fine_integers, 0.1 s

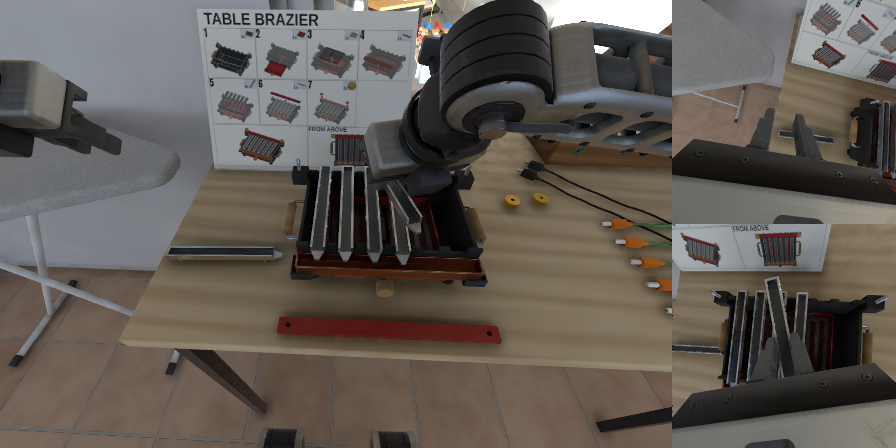R 421 -66 153, 50 14 -85, 26 -97 0, 20. L 414 300 210, 57 -1 -82, -3 -100 0, 28. Base. Head 1 49. Camera 118 1 407, 66 1 -75, 2 -100 0
42145,-6624,15338,-29291,-3791,-8261,1956,41367,29996,20964,29907,-398,9447,2756,0,0,0,216,8527

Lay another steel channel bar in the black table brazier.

41907,-9833,14543,-29917,-1496,-8304,0,41362,30012,20949,29910,-395,9446,2756,2,4,2,202,8520
